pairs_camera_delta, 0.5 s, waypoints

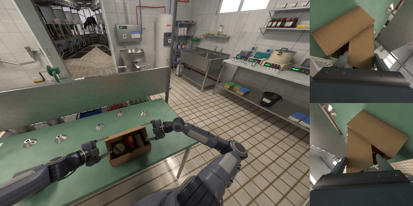R -63 191 678, -89 30 35, 29 95 -8, 88. L -275 245 603, 51 -8 86, -29 -95 9, 75. Base. Camera 1544, 0 -80 -61

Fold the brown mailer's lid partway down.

R: position x=+28 y=-17 z=+4 rotation rx=-0.2 ry=+0.1 rz=-0.3 grip=-8 | L: position x=-1 y=-2 z=+0 rotation rx=+0.0 ry=+0.0 rz=+0.0 grip=-6 | base forward=+0 left=+0 turn_left=+0.0
